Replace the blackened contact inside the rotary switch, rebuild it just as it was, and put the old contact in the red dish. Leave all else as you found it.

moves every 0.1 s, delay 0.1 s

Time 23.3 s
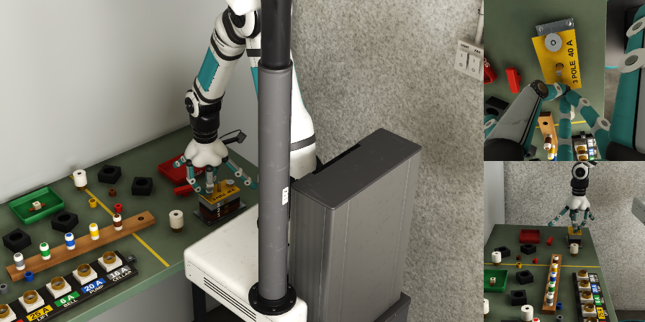C535 R474789634500600500448500415008t500489647i612464630m506509646r492513648l388464630e506645582

R501500499500552500500
R501499499500551500500
R501499500500551501500
R501500500500552501500
R501500500500552500500
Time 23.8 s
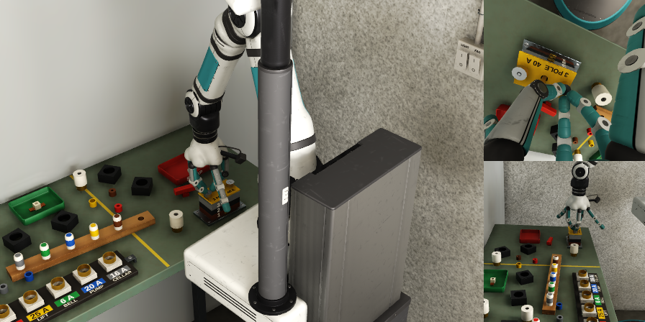C535 R473789634500600500400500507007t500489647i612464630m507509646r492510647l388464630e506645581

R501500500500551500500
R501499500500551500500
R501499499500552500500
R501499500500552500500
R501500500500551500500
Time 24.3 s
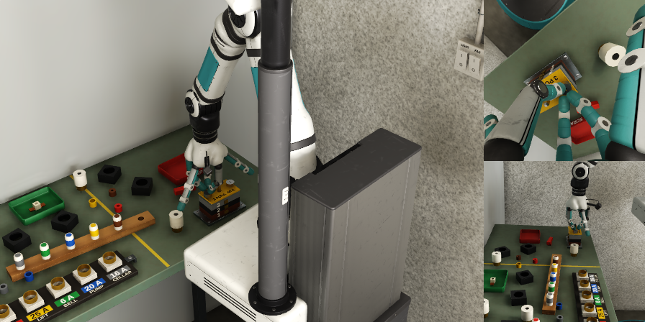C535 R474789634500600500452500588007t500489647i612464630m507509646r492510647l388464630e506645581

R501500500500551501500
R501499500500552501500
R501499500500552500500
R501500499500551500500
R501500499500551500500
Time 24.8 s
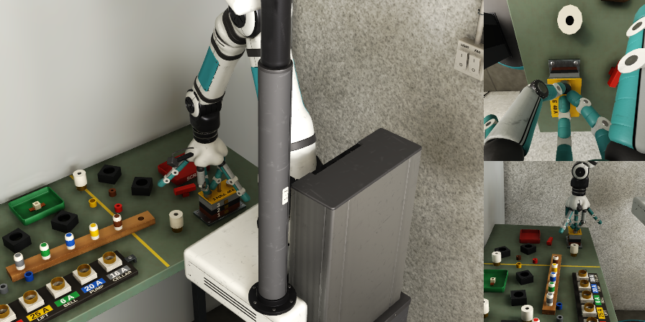C535 R474789634500600500538500592007t500489647i612464630m507509646r492510647l388464630e506645582

R501499500500552500500
R501499500500552500500
R501499500500552500500
R501499500500551500500
R501500499500551500500
